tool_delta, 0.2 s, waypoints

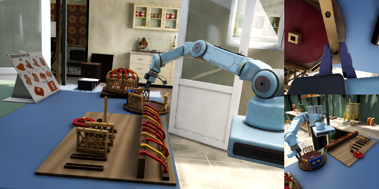R 49 295 1529, -33 94 -10, -32 -2 95, 14. Base. Camera 393, 2 21 98, 100 -7 0

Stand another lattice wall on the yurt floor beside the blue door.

R500500501501500500508 B500500500
